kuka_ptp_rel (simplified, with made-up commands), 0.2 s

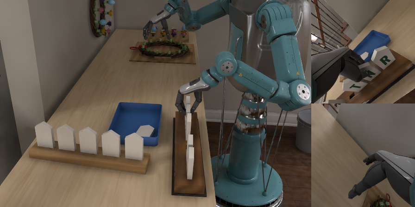R joints 54 38 -36 128 38 -107 51, 478 -198 204, 0 0 -100, 100 0 0, 96, tips 15 -12 123, 21 106 124, 4 106 125. L joints -4 42 26 123 52 -79 -5, 411 415 102, 4 1 -100, -98 18 -4, 7, tips 16 -34 123, 22 -56 125, 6 -56 125. Torso joints 294. Base. Camera 611 1462 658, -7 -89 -45, -100 7 2

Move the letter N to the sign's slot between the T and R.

R: PTP_REL {A1 0.04, A2 0.01, A3 0.04, A4 0.06, A5 0.05, A6 -0.07, A7 0.02}
L: PTP_REL {A1 0.15, A2 0.16, A3 0.03, A4 0.15, A5 0.10, A6 -0.23, A7 0.21}
L: GRIP(0.0)
L: SET_thumb({thumb_x 0.9, thumb_y 8.5, thumb_z 5.9})
L: SET_index({index_x 1.1, index_y -5.2, index_z 3.5})
L: SET_middle({middle_x 0.2, middle_y -4.2, middle_z 2.4})
